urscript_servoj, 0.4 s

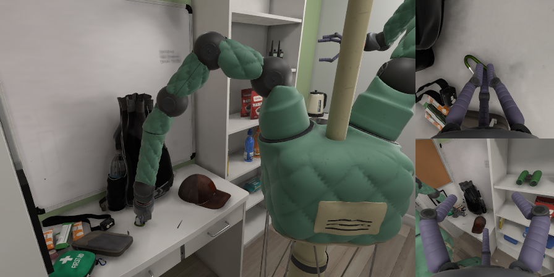R joints 17 2 22 104 68 80 25, 473 -111 725, 18 98 -7, 91 -14 40, 102. L joints 85 47 61 36 89 19 8, 168 655 16, 37 21 -90, 3 -98 -22, 9. Torso joints 464. Camera -683 329 706, 94 5 -34, 5 -100 0
servoj([0.2970, 0.0405, 0.3782, 1.8130, 1.1838, 1.3917, 0.4423]) # right
rq_move(0) # right
servoj([1.4842, 0.8263, 1.0694, 0.6294, 1.5484, 0.3323, 0.1380]) # left
rq_move(232) # left
set_torso([0.464])

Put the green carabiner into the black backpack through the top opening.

servoj([1.4825, 0.7828, 1.0835, 0.6609, 1.5442, 0.3321, 0.1431]) # left
rq_move(255) # left
